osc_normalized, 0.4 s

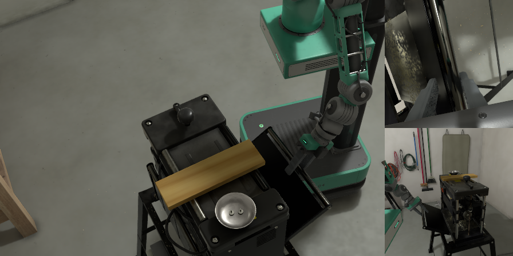R 235 465 777, 56 13 -82, -79 -20 -58, 39. Camera 622 1316 2204, -6 -62 -79, -97 21 -10

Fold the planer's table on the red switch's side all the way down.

[-0.070, -0.025, -0.238, 0.000, -0.008, 0.011, -0.12]
